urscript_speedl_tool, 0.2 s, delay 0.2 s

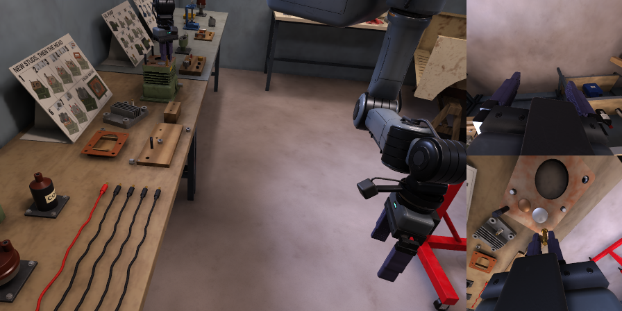R -250 472 1399, 0 100 0, 74 0 68, 17. L 324 480 408, -11 99 -6, -26 -9 -96, 94. Base. Camera 673, 5 57 82, 100 -8 0

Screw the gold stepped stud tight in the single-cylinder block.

speedl(in_tool([0.000, 0.000, 0.000, 0.00, 0.00, -1.43]), a=5) # right
rq_move(191) # right
speedl(in_tool([0.000, 0.000, 0.000, 0.00, 0.00, 0.00]), a=5) # left
rq_move(0) # left
set_base([0.000, 0.000, 0.00])
